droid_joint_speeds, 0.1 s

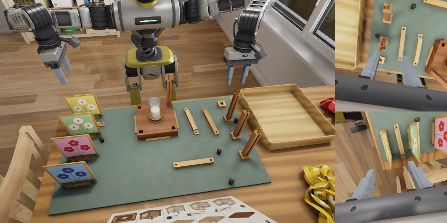R joints 118 71 -94 110 -73 108 -48, 369 -330 282, 0 0 -100, 100 -1 0, 65. L joints 130 57 -121 101 -75 82 37, 465 294 255, 17 -1 -98, -4 -100 1, 42. Torso joints 411. Base. Camera 993 -46 732, -65 10 -75, 15 99 0

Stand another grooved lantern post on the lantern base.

[0.00, 0.00, 0.00, 0.00, 0.00, 0.00, 0.00, 0.41, -0.11, 0.11, -0.05, -0.08, -0.10, -0.09, -0.17, 0.61, 0.000, 0.000, 0.000, 0.00]
